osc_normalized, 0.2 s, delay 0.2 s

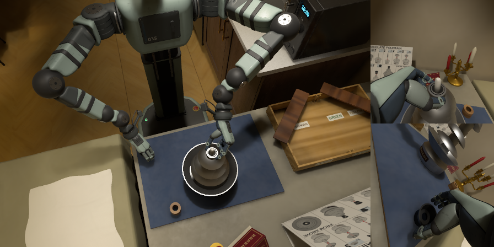R 420 -169 48, 0 0 -100, 87 50 0, 73, tips 13 -4 105, 18 81 105, 4 82 105, -11 82 102. L 591 75 277, 41 -67 -62, -86 -51 -3, 22, tips 13 -15 104, 13 -60 105, 5 -38 52, -8 -36 47. Base. Camera 900 -66 1113, -47 8 -88, 23 97 -4

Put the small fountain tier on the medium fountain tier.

[0.002, -0.004, -0.002, 0.002, 0.004, -0.001, -0.79, 0.000, -0.008, -0.002, 0.000, 0.009, 0.001, 0.000, 0.000, 0.000, 0.000, 0.000, 0.000, 0.001, 0.002, -0.053, 0.000, 0.000, 0.000, 0.84, 0.000, 0.000, 0.000, 0.000, 0.000, 0.000, 0.000, 0.000, 0.000, 0.000, 0.000, 0.000, 0.000, 0.000, 0.000]
